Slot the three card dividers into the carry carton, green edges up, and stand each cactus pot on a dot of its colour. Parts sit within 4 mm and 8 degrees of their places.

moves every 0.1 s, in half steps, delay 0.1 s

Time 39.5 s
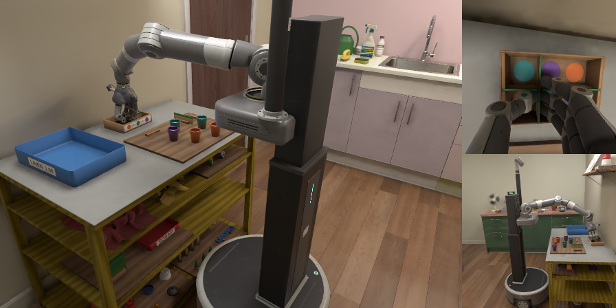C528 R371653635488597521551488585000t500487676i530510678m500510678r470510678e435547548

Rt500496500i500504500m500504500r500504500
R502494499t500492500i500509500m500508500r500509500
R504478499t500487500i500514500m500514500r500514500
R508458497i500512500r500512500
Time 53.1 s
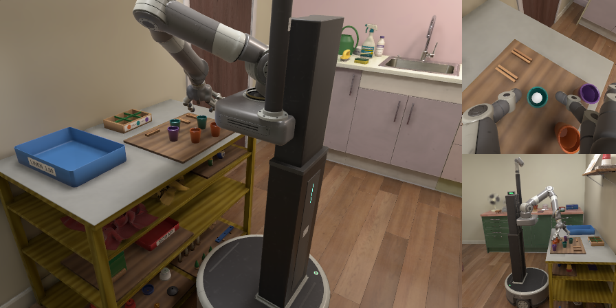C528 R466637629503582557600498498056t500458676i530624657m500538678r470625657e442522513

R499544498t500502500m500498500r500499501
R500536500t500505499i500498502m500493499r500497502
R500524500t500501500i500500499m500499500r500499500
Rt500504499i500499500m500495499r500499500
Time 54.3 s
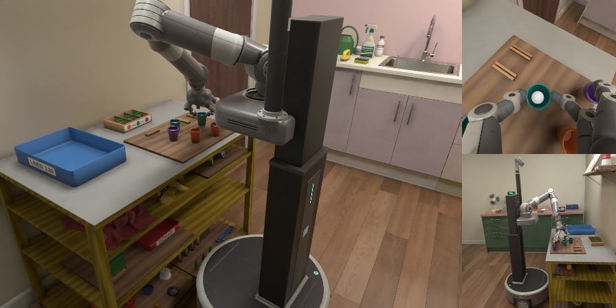C528 R465636629502582557600499499045t500464676i530606671m500532678r470607670e443522512

R454426503500480500500i500497502r500493504
R422452506500470500500t500504499i500502498m500494499
R401478506500464500500i500502498r500498501
R394494505500462500500r500501500
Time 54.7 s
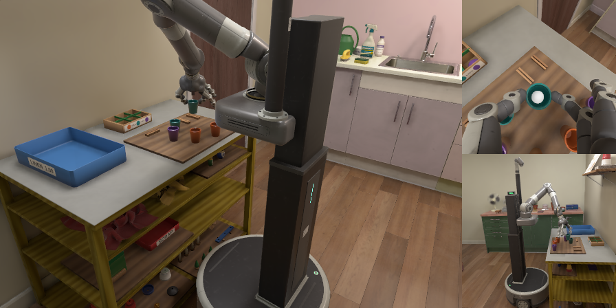C528 R450625629490582556598499520045t500464676i530604672m500533678r470601673e450509511

R394500505500462500500i500498501r500502499
R393500507501462502500
R393500507501462502500i500501500r500502499
R394500505501462502500i500501499
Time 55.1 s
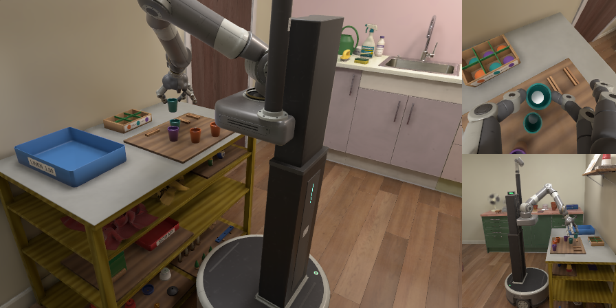C528 R425625631474582551588498548045t500464676i530603672m500533678r470603672e447512514

R394500505501462502500i500501499r500502499
R393498507498462501500
R393500507498464501500
R394500506501464502500
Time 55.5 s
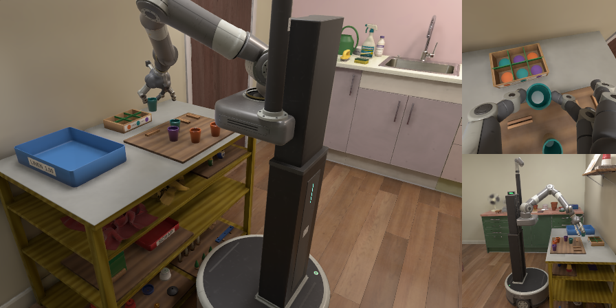C528 R401625632461582541571498571045t500464676i530604671m500533678r470604672e444515521

R394500506501462502500
R393500507499462503500
R393502509499462503500
R397504508501464502500
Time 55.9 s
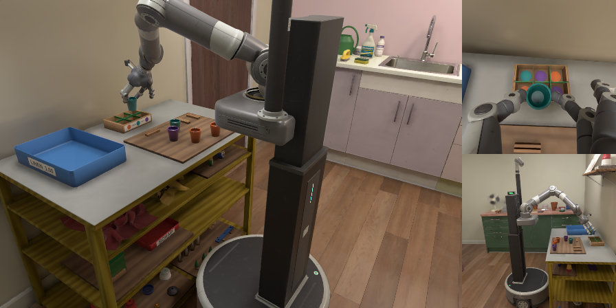C528 R377625633450582528547498588045t500464676i530604671m500533678r470604672e441520533

R407510506501468502500
R424518505498474501500e486546545
R450522502499486503500
R473522501501494502500
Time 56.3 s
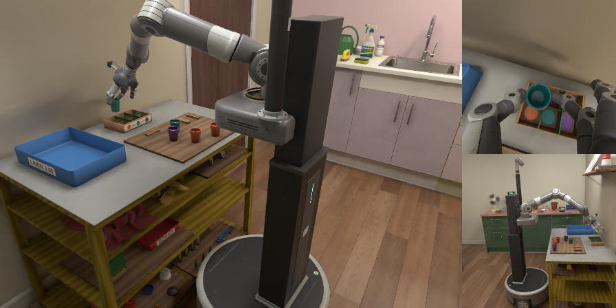C528 R360629634446582518529498596045t500464676i530604671m500533678r470604672e438529542

R489512499
hold
hold
R502500499
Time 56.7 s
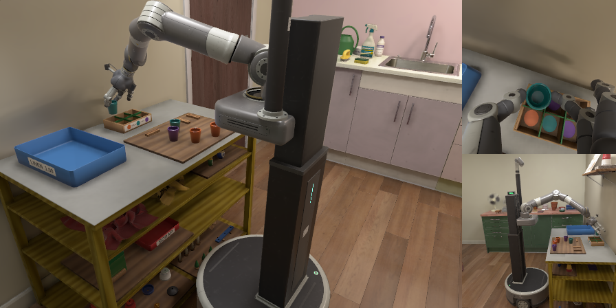C528 R358630634446582518528498596045t500464676i530604671m500533678r470604672e438531543

R500502500
R500516500t500503500i500501499r500501499
R499534498i500502499
R499546498m500494499r500502499
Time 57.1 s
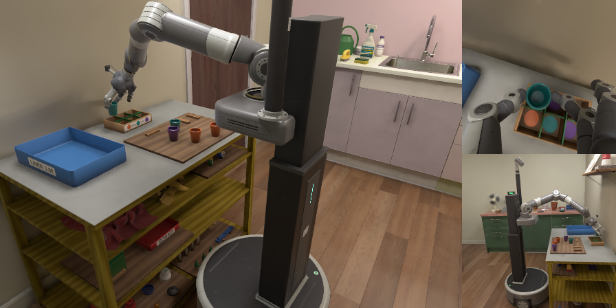C528 R358634634446582517528498596046t500464676i530605671m500533678r470605671e437533544

R500552500
R503548501i500501500
R503540501e493528504
R500528500
